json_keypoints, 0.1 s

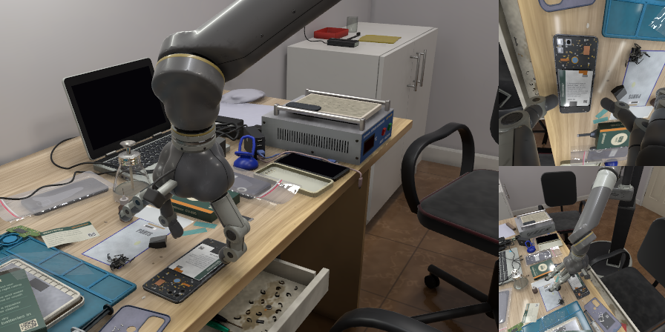R 107 714 39, 18 -1 -98, 71 69 12, 75, tips 0 -54 172, 30 124 157, 0 44 174, -30 125 157. Camera -597 784 466, 90 -19 -40, -22 -98 -1
{"arm": {"points": [85.4, 715.1, 156.9, 73.1, 681.2, 33.0, 140.5, 746.7, 44.6], "thumb": [0.0, -53.8, 172.2], "index": [30.3, 124.4, 157.1], "middle": [0.0, 44.2, 173.9], "ring": [-30.3, 125.1, 156.5]}}

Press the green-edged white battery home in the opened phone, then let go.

{"arm": {"points": [86.0, 692.1, 185.4, 65.8, 663.5, 57.2, 146.5, 741.5, 77.9], "thumb": [0.0, -58.8, 176.2], "index": [30.3, 124.3, 156.9], "middle": [0.0, 55.7, 178.0], "ring": [-30.3, 125.0, 156.6]}}
